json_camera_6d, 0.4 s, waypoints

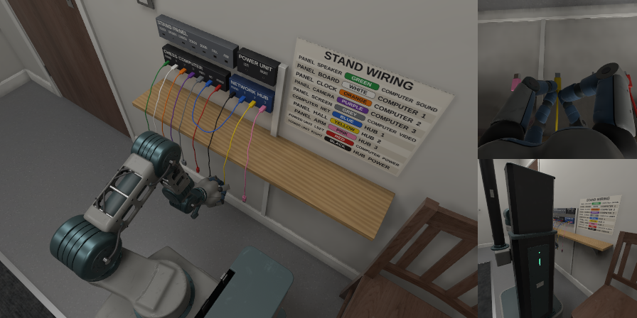R -67 119 1285, 44 -7 89, -27 -96 6, 9, tips 0 -13 157, 21 0 125, 0 15 160, -14 0 160. Base. Camera 1693, 0 -61 -80
{"arm": {"position": [-0.067, 0.119, 1.285], "rotation": [-0.855, 0.269, 0.444, -0.272, -0.960, 0.058], "gripper": 0.009, "thumb": [0.000, -0.013, 0.157], "index": [0.021, 0.000, 0.125], "middle": [0.000, 0.015, 0.160], "ring": [-0.014, 0.000, 0.160]}, "base": [0.000, 0.000, 0.000]}

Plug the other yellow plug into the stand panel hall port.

{"arm": {"position": [-0.107, 0.039, 1.148], "rotation": [-0.906, -0.013, 0.423, -0.014, -0.998, -0.059], "gripper": 0.000, "thumb": [0.000, -0.013, 0.157], "index": [0.021, 0.000, 0.125], "middle": [0.000, 0.007, 0.157], "ring": [-0.007, 0.000, 0.157]}, "base": [0.000, 0.000, 0.000]}
